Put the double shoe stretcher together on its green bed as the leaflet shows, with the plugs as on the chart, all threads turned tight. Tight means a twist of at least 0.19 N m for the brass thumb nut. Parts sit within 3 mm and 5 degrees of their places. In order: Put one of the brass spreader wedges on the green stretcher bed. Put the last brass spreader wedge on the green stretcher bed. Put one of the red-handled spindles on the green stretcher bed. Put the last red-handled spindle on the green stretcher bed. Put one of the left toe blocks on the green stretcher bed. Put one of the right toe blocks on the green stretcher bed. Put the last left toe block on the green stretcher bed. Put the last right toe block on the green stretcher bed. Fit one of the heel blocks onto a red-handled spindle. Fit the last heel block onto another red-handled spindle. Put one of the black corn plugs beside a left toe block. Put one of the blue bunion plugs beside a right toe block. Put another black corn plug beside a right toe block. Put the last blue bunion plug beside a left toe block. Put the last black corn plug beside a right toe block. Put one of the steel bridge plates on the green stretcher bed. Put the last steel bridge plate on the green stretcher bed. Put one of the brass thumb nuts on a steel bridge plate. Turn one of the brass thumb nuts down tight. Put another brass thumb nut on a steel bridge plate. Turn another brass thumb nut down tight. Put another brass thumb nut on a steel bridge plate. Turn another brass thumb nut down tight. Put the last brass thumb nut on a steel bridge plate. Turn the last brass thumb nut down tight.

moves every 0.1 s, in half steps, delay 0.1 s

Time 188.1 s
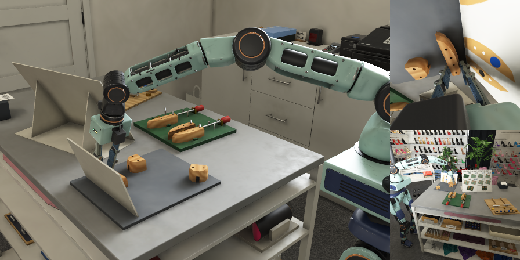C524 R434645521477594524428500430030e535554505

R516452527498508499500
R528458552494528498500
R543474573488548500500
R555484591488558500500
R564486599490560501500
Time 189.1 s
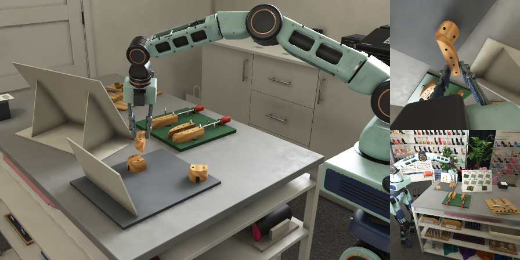C524 R457632555493597523400494495030e547542523

R588488581492564497500
R588490574494562498500
R594490575494564498500
R597488568495566497500
R599488564495566497500
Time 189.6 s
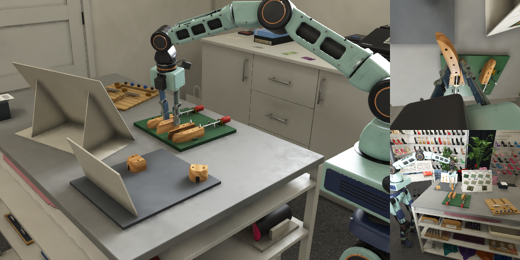C524 R483629580506599515419496558030e556537533

R598490559495566497500
R600488555496566495500
R603488550495566492500
R605488544495566492500
R604488539497566493500
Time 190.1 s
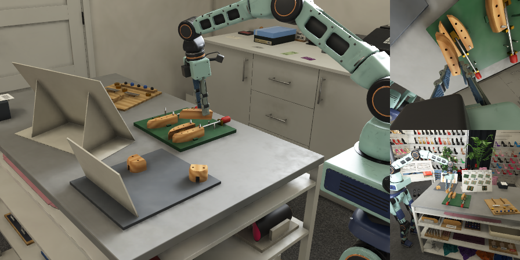C524 R511626596516599504469501595030e567532541

R602490533498564492500
R604490527497564491500
R605488523497566491500
R601488518495564490500
R596488514496560488500
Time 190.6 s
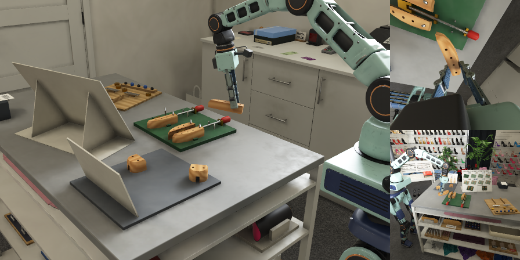C524 R540623605520597490532503595030e578528547

R584490510498554489500
R572492506498546489500
R557494504497536491500
R544496502497528493500
R531496501499520494500
